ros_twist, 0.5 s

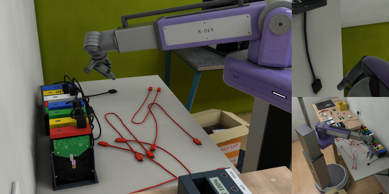R 297 -558 86, -63 7 -77, 7 -99 -15, 12, tips 15 26 122, 15 69 123, 6 36 87, -9 31 78, -18 33 70. Base. Camera 911 569 604, -52 -74 -43, -82 57 2

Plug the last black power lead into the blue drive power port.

twist: {linear: {x: -0.015, y: -0.037, z: -0.101}, angular: {x: -0.16, y: 0.22, z: -0.18}}
gripper: {position: 0.012}
thumb: {thumb_x: 0.000, thumb_y: 0.000, thumb_z: 0.000}
index: {index_x: 0.000, index_y: 0.000, index_z: 0.000}
middle: {middle_x: 0.000, middle_y: 0.000, middle_z: 0.000}
ring: {ring_x: 0.000, ring_y: 0.000, ring_z: 0.000}
little: {little_x: 0.000, little_y: 0.000, little_z: 0.000}
cmd_vel: {linear: {x: 0.000, y: 0.000}, angular: {z: 0.000}}
